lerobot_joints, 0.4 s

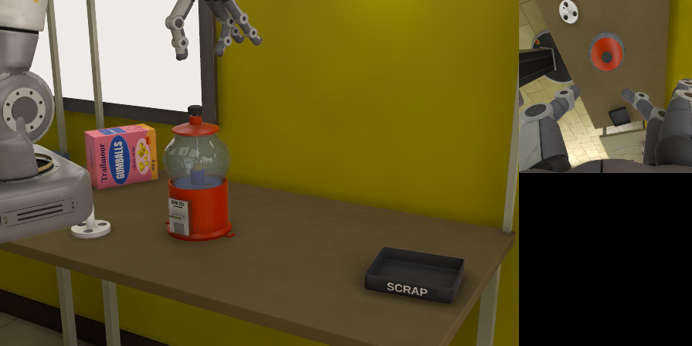R joints -9 11 11 94 -29 91 -10, 535 156 423, 0 0 -100, 100 6 0, 74, tips 0 -58 176, 30 121 161, 0 39 178, -30 121 161. Torso joints 728. Camera -275 -1084 591, 58 76 -29, 79 -61 -1
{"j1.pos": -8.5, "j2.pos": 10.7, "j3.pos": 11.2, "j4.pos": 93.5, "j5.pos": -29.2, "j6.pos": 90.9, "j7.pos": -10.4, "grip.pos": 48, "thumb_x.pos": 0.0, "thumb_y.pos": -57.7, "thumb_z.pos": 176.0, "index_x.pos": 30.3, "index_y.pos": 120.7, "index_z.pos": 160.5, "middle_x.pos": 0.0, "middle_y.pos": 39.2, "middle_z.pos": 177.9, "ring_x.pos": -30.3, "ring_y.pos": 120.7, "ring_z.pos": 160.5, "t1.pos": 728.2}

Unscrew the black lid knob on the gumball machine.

{"j1.pos": -12.3, "j2.pos": 11.4, "j3.pos": 8.8, "j4.pos": 93.5, "j5.pos": -27.9, "j6.pos": 89.5, "j7.pos": 23.4, "grip.pos": 34, "thumb_x.pos": 0.0, "thumb_y.pos": -40.1, "thumb_z.pos": 176.1, "index_x.pos": 30.3, "index_y.pos": 124.6, "index_z.pos": 156.7, "middle_x.pos": 0.0, "middle_y.pos": 34.2, "middle_z.pos": 177.9, "ring_x.pos": -30.3, "ring_y.pos": 124.6, "ring_z.pos": 156.7, "t1.pos": 728.3}
